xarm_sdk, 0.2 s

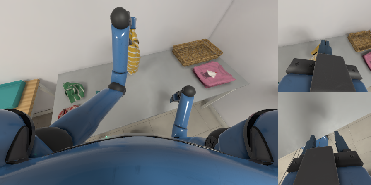R 423 -300 919, 18 0 -98, 0 -100 0, 60. L 730 58 1346, 88 -8 -47, -9 -100 0, 2. Base. Head 0 60. Camera 95 0 1626, 50 0 -87, 0 -100 0
right.set_servo_cartesian([423.1, -300.3, 919.5, 179.9, -10.2, -0.1])
right.set_gripper_position(546)
left.set_servo_cartesian([730.1, 57.8, 1346.4, -179.9, -62.1, -5.2])
left.set_gripper_position(16)
base.move(0.0, 0.0, 0.0)
head.move(0.1, 60.0)

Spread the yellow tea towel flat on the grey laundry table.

right.set_servo_cartesian([424.1, -300.4, 918.9, 179.9, -10.1, -0.1])
left.set_servo_cartesian([731.4, 57.5, 1345.4, -179.9, -62.0, -5.1])
left.set_gripper_position(0)
base.move(-0.5, -53.2, 2.6)
